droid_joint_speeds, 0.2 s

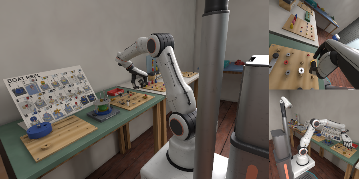R joints 17 20 86 -67 96 74, 569 -299 78, 0 0 -100, -38 -93 0, 3, tips 24 49 155, 26 85 157, 9 62 106, -14 57 94, -31 55 85. Torso joints 365. Base. Camera -160 533 426, 66 -69 -30, -74 -67 -8

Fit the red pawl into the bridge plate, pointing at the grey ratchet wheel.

[0.33, 0.44, -0.38, 0.02, 0.15, 0.13, 0.98, 0.000, 0.000, 0.000, 0.000, 0.000, 0.000, 0.000, 0.000, 0.000, 0.000, 0.000, 0.000, 0.000, 0.000, 0.000, 0.000, 0.000, 0.000, 0.00]
